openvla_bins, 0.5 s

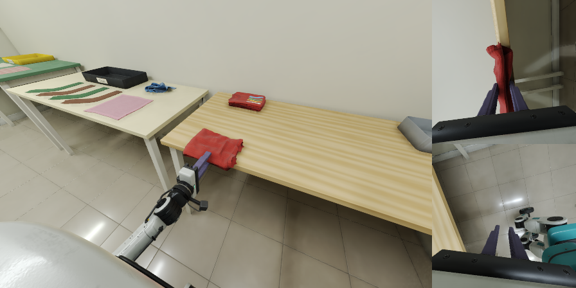R 375 225 141, 0 77 64, -73 44 -52, 26. L -35 60 624, 41 -53 75, -3 81 59, 31. Base. Head 24 40. Camera 454, 0 -77 -64

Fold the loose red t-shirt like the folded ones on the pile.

128 128 128 128 128 128 52 128 127 128 128 128 128 23 128 128 128 128 128
